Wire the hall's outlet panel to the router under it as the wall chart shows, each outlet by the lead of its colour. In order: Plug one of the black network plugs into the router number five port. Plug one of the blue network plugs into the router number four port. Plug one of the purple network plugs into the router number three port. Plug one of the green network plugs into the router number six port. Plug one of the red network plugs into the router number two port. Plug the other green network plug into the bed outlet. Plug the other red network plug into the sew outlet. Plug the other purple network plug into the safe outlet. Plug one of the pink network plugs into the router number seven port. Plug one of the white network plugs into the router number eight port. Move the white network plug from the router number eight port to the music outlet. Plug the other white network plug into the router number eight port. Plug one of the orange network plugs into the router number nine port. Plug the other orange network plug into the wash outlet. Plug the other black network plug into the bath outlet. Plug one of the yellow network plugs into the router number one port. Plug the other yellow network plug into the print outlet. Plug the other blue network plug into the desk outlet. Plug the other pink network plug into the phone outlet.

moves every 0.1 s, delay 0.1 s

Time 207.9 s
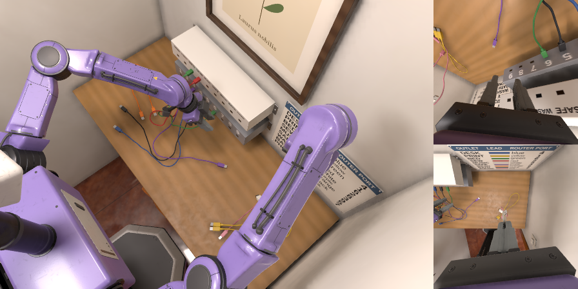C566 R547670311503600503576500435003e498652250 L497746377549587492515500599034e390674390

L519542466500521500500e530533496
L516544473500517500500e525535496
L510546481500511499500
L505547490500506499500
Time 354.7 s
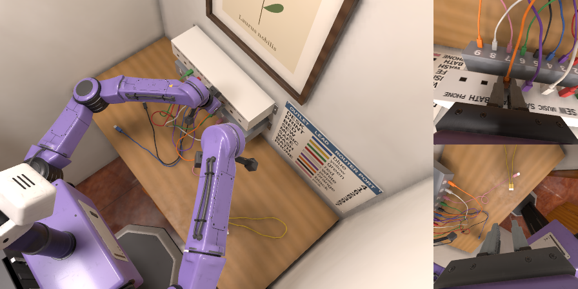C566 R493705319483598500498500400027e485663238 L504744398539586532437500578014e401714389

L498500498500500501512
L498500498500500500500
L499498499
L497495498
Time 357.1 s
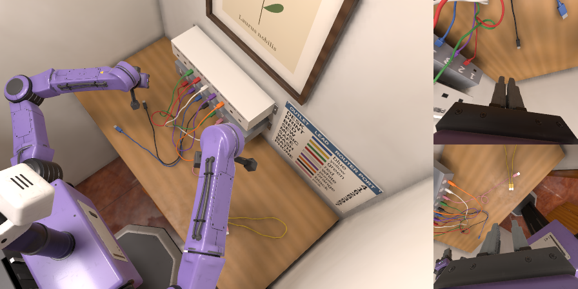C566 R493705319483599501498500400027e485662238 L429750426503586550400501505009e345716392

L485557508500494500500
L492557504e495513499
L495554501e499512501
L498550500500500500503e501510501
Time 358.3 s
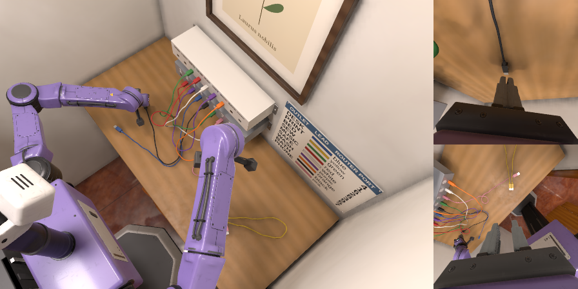C566 R493705319483599501498500400027e485663238 L421790431497586550400500495003e342724391

L501504500
L502509500500501499509
L503515501499502499500
L503518502500503500521
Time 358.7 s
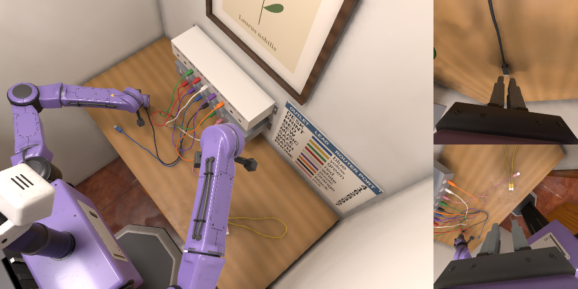C566 R493705319483599501498500400027e485663238 L422792431498587550400500495012e342725391

L503516502500502500500
L501511501
hold
hold
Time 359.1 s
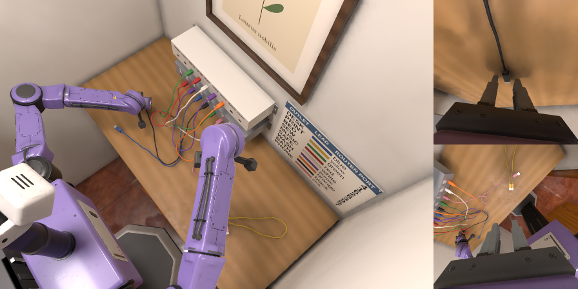C566 R493705319483599500498500400027e485663238 L422797431499587550400500497033e343726392

L500501500
hold
hold
hold
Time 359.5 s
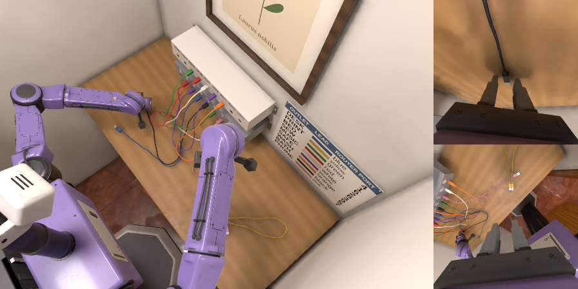C566 R493705319483599500498500400027e485663238 L422797431499587550400500498033e343726392

L500500499
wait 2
L500502500
L500504501
L500507501
L500509500
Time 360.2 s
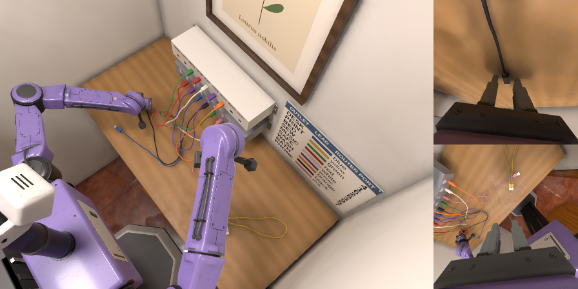C566 R493705319483599500498500400027e485663238 L422798431499587550400500498033e344726392

L500509500
L500507500
hold
hold
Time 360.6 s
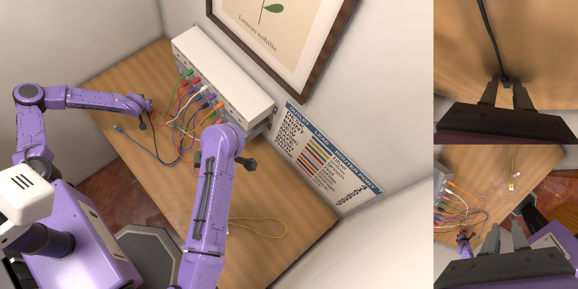C566 R493705319483599500498500400027e485663238 L422801431499587550400500498033e345726392

hold
L499501500499500500467
hold
hold
hold
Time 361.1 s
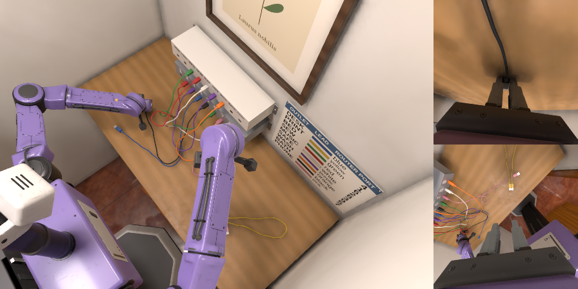C566 R493705319483599501498500400027e485663238 L422801431499587550400500498014e344726392

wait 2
L500498500
L499494499
L495485495498501500500
L489477489496503500500
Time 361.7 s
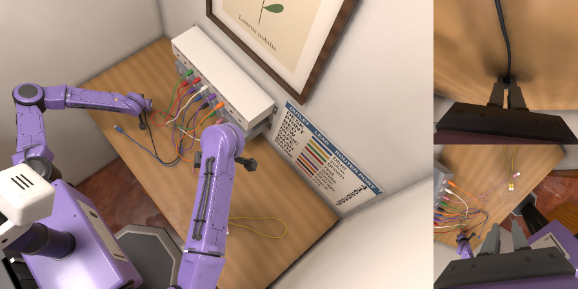C566 R493705319483599500498500400027e485663238 L422801431499587549400500498014e344726392

L478472478491506500500
L469471468487508501500
L468471460485510501500
L475471455485511501500
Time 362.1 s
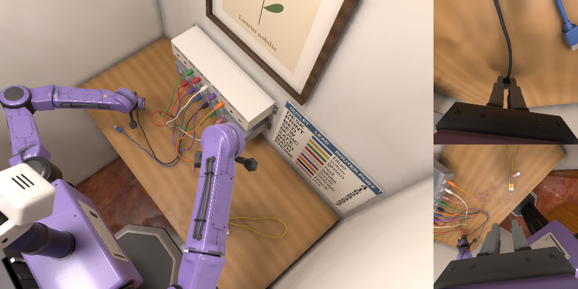C566 R493705319483598500498500400027e485663238 L416792425502591542400500504014e334724387

L493469452487512502500
L509466450490512502500
L522464449492513502500
L527464448494513502500
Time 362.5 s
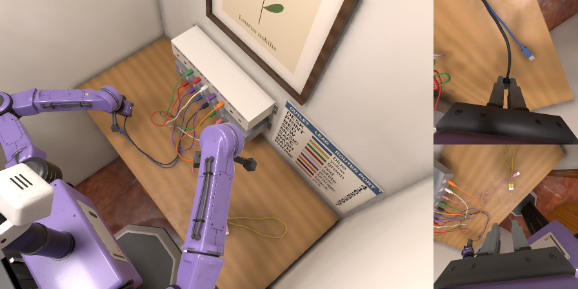C566 R493705319483599500498500400027e485663238 L411781409505596527402501518014e325724382

L530464448494513502500
L531464449495513502500
L536465453497513501500
L541467456499512500500e549485522
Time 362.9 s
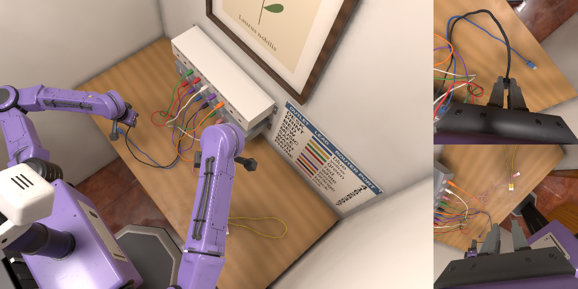C566 R493705319483599500498500400027e485663238 L420768390507598519406500533014e334721387

L547470460501512499500
L551472463503512498500
L554473465504513497500
L555473466505513497500e565478505
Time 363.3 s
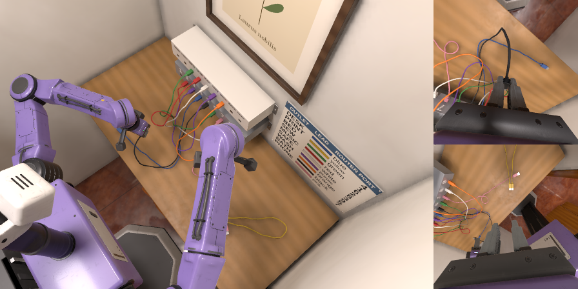C566 R493705319483599500498500400027e485662238 L436757376510598519411500546014e352715394

L556474470505512496500e562480500
L557474478506512495500e557484496
L560476492506512494500e551489493
L562477504507512493500e546497492
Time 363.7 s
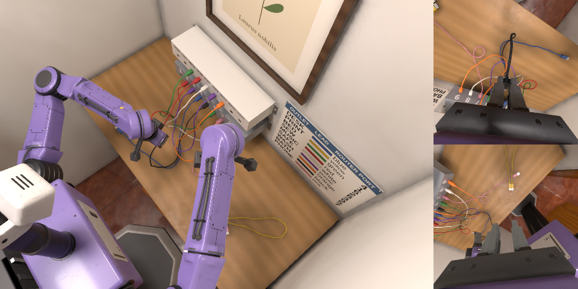C566 R493705319483599500498500400027e485663238 L455748365516596523419499559014e375707395

L564479514508511492500e542503492
L565480520508511492500e538507492
L563484525508510492500e534510492
L559490528507509492500e530514492
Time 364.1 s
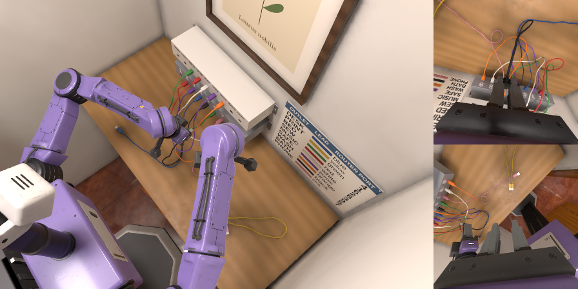C566 R493705319483599500498500400027e485662238 L477740368527592528428500570014e390707391

L553498531506508493500e525516493
L547506532504506494500e523517493
L538513530e519518494
L530516525502502497500
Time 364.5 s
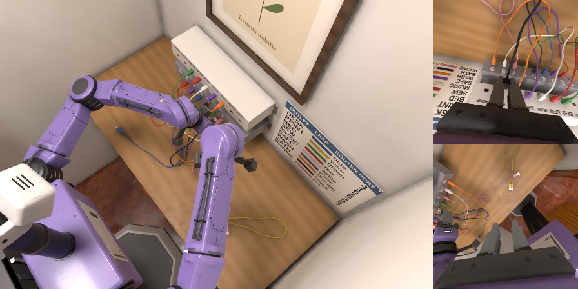C566 R493705319483599501498500400027e485663238 L497739377536588530436500576014e401711388

L521513518
L513508512
L506504507
hold
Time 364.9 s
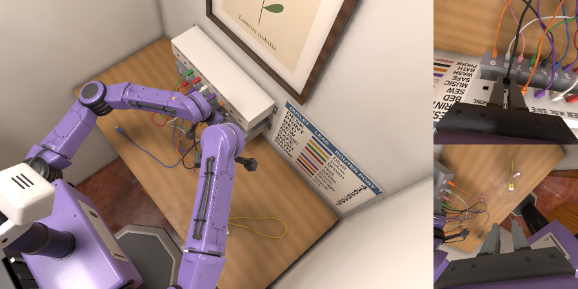C566 R493705319483599500498500400027e485662238 L506743384538587531437500578014e405716386

L501501501
hold
hold
hold
L502500501
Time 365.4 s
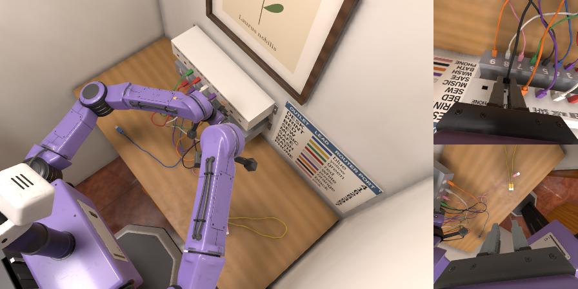C566 R493705319483599500498500400027e485662238 L506744385539587531437500578014e406716386

L504500503
L507500506501499500500
L509500508501499499500
L511500509
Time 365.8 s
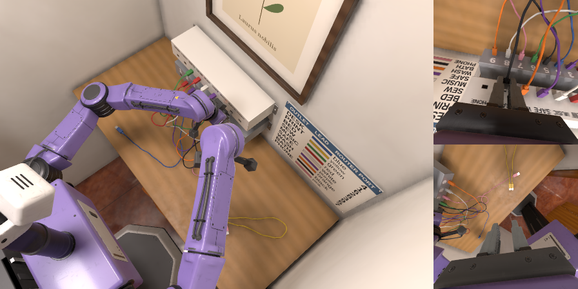C566 R493705319483599500498500400027e485662238 L508744386539587532436500577014e407716386

L511500510501500498500
L513501511e506505496
L514501512502500498500
L512501510
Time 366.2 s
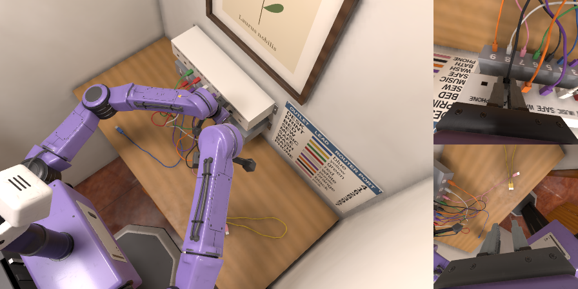C566 R492705319483599501498500400027e485663238 L510744388539587532437500577014e409716384

L512501510
L508501508
L504501504501500498500
L501501501500500499500
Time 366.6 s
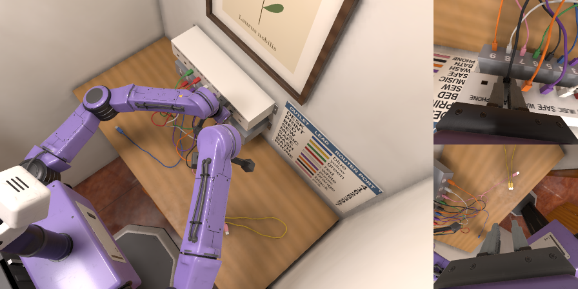C566 R492705318483599501498500400027e485663238 L511743389539586532437500577014e410716383

L498501498499500500500
L498501498
hold
hold
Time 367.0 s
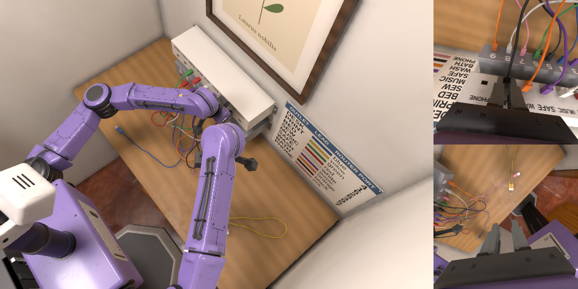C566 R493705319483598500498500400027e485663238 L511743389539586532437500577014e409716384

hold
L498501498499500501509
hold
L498501498500500501513
hold
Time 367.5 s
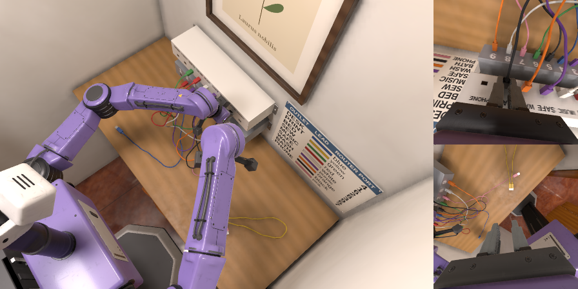C566 R493705319483598500498500400027e485663238 L511744389539586532437500577015e409716384

L499499499500500500500
hold
L499497499
L497493498
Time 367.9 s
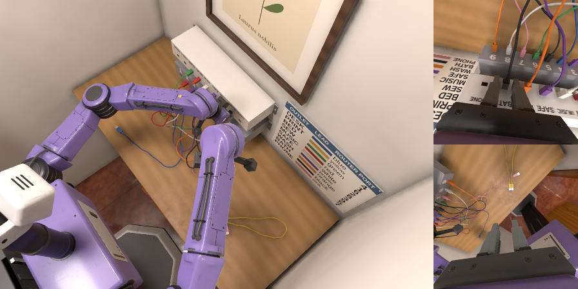C566 R493705319483599501498500400027e485663238 L510744388539587532437500577027e408716384

L492486493e496496502
L485477488e494491503
L477471482e489487505
L469466479499500501500e484481506
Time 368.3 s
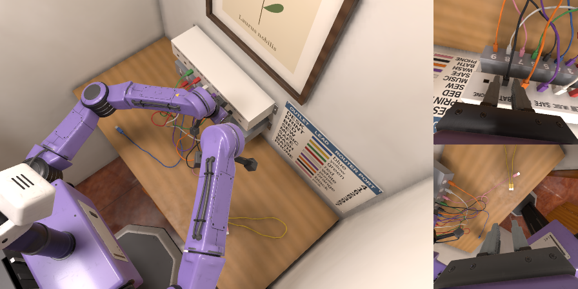C566 R493705319483599500498500400027e485663238 L508740386539587532437500577027e407714385

L460466478498500503500e476479508
L452468478496500505500e472477508
L446471479495500506500e468477508
L442473480494500507500e465477507
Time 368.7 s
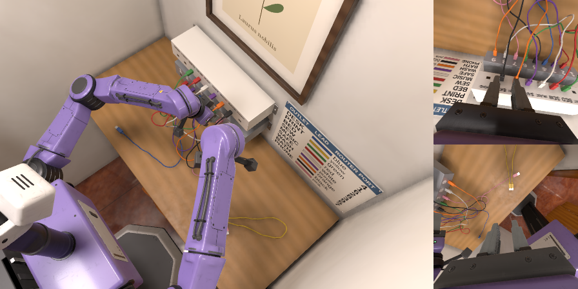C566 R493705319483598501498500400027e485663238 L495728379537588530437500577027e399707388

L440474481494500508500e464477505
L440474481494500508500e463476502
L440474481494500508500e463477500
L440474480494500508500e462477498
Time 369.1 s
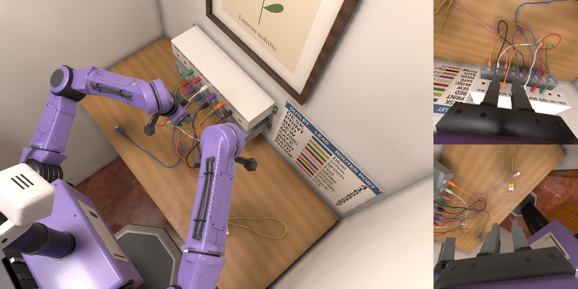C566 R493705319483598500498500400027e485663238 L474718372530592524437500578027e387699390

L440474480494501508500e462478495
L440474481494501508500e461478493
L441475481494500508500e462480491
L443475481494500508500e463481489
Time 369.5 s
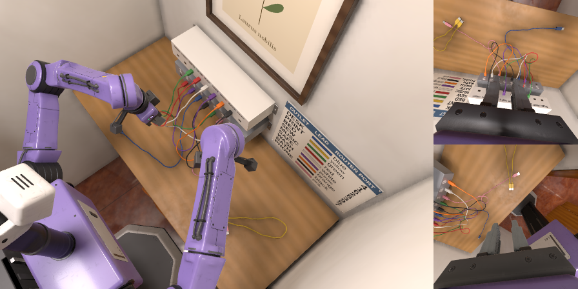C566 R493705319483598500498500400027e485663238 L453709366523596518438500578027e372692390

L451478483494500507500e468485489
L463483488496500506500e476489491
L477490493497500504500
L489495496
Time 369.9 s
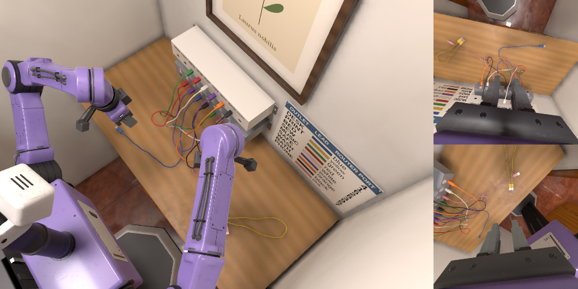C566 R493705319483599501498500400027e485663238 L435701360516598512438501578027e361687386

hold
hold
L500500500
hold
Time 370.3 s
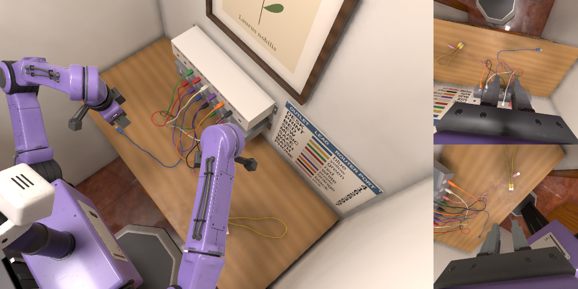C566 R493705319483599500498500400027e485663238 L433700359514598511438500578027e359686386

R500502500500500501500
R500513500499499504500e502502503
R500532501497498510500e504505507
R501555500496497517500e507508512
R503574499497499523500e511511516
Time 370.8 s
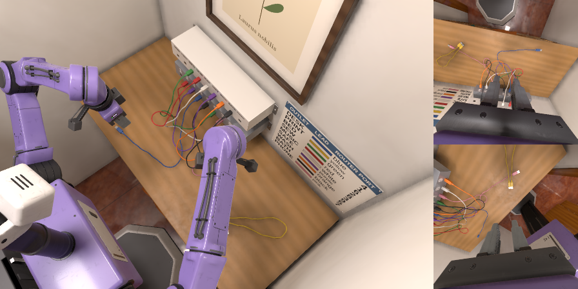C566 R493710319478598499499499400027e486663239 L432700359514598511438500578027e359686386

R505588494499502526500e513514518
R507595488501506526500e514517519
R510595482503510523500e514518518
R514588477504513517500e513517516
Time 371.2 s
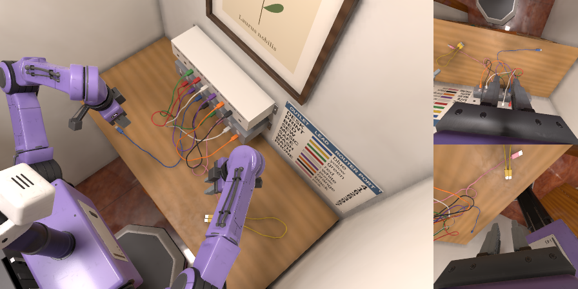C566 R494738318450587497499496400027e490668245 L433700359514599510438500578027e359686386

R516576475504514510500e511515513
R515560476503513505500e507511510
R511540482502509502500e504507507
R506520490501505500500
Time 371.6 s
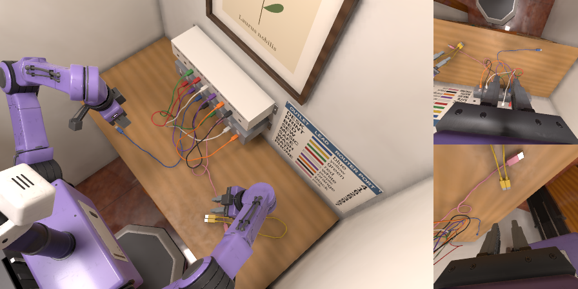C566 R499767310437577510484499401027e494674250 L433700359514599511438500578027e359686386

R502507496
hold
hold
hold
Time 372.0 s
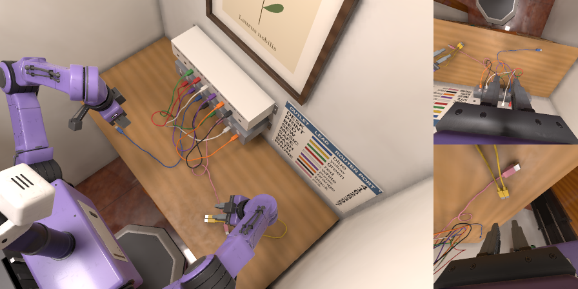C566 R500772307437577513480500402027e495675251 L432700359514598511438500578027e359686386

R501505500
R501512500500500500506
R500523501
R500531501499500500505
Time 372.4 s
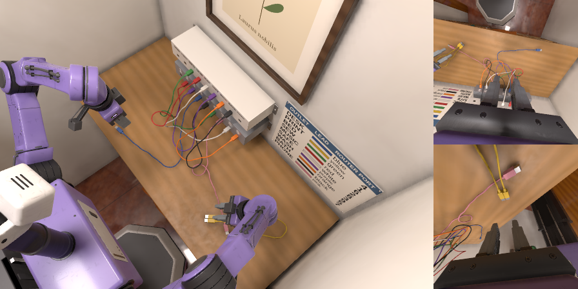C566 R501774307437577513480500402033e495676251 L432700359514598511438500578027e359686386

R500534500
R500533500
R500525500e506514509
R500517500e503509507
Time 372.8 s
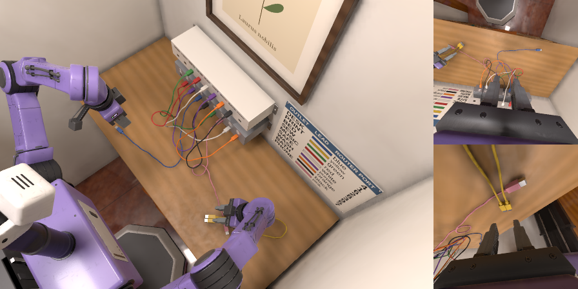C566 R501786307437577512480499402033e499682255 L433700359514598511438500578027e359686386

R500509500e501504504
Re500502501
hold
hold
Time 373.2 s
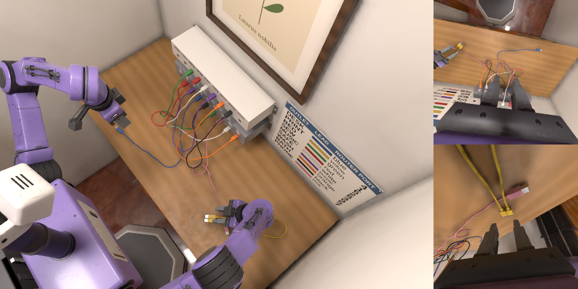C566 R501789307437577513480499402033e500685257 L432700359514598511438500578027e359686386

hold
hold
R501502500500499499495
R501504501500497499484
R502507502500494498500
